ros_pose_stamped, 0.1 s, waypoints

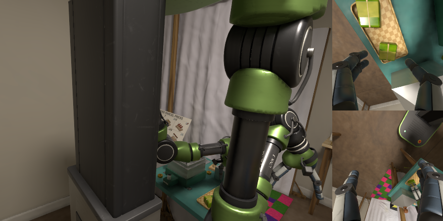R 380 -251 1073, 5 -1 -100, -57 82 -4, 126, tips 0 -75 146, 12 74 147, -12 74 147. L 523 54 885, -1 -2 -100, 52 85 -3, 82, tips 0 49 147, 12 -51 147, -12 -50 147. Base. Camera -294 -378 1436, 65 72 -23, 75 -66 6
right_pose: {position: {x: 0.3798, y: -0.2510, z: 1.0725}, orientation: {x: -0.300, y: 0.954, z: -0.012, w: 0.025}}
right_gripper: {position: 0.1261}
right_thumb: {thumb_x: 0.0000, thumb_y: -0.0754, thumb_z: 0.1456}
right_index: {index_x: 0.0115, index_y: 0.0738, index_z: 0.1466}
right_middle: {middle_x: -0.0115, middle_y: 0.0741, middle_z: 0.1467}
left_pose: {position: {x: 0.5231, y: 0.0544, z: 0.8851}, orientation: {x: -0.269, y: -0.963, z: 0.013, w: 0.002}}
left_gripper: {position: 0.0825}
left_thumb: {thumb_x: 0.0000, thumb_y: 0.0488, thumb_z: 0.1465}
left_index: {index_x: 0.0115, index_y: -0.0513, index_z: 0.1474}
left_middle: {middle_x: -0.0115, middle_y: -0.0502, middle_z: 0.1473}
base: {forward: 0.0000, left: 0.0000, turn_left: 0.000}

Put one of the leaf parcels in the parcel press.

right_pose: {position: {x: 0.3801, y: -0.2508, z: 1.0725}, orientation: {x: -0.300, y: 0.953, z: -0.008, w: 0.024}}
right_thumb: {thumb_x: 0.0000, thumb_y: -0.0745, thumb_z: 0.1458}
right_index: {index_x: 0.0115, index_y: 0.0734, index_z: 0.1467}
right_middle: {middle_x: -0.0115, middle_y: 0.0740, middle_z: 0.1459}
left_pose: {position: {x: 0.5230, y: 0.0544, z: 0.8809}, orientation: {x: -0.269, y: -0.963, z: 0.013, w: 0.001}}
left_gripper: {position: 0.0923}
left_thumb: {thumb_x: 0.0000, thumb_y: 0.0538, thumb_z: 0.1456}
left_index: {index_x: 0.0115, index_y: -0.0525, index_z: 0.1468}
left_middle: {middle_x: -0.0115, middle_y: -0.0523, middle_z: 0.1464}
base: {forward: 0.0000, left: -0.0003, turn_left: 0.000}
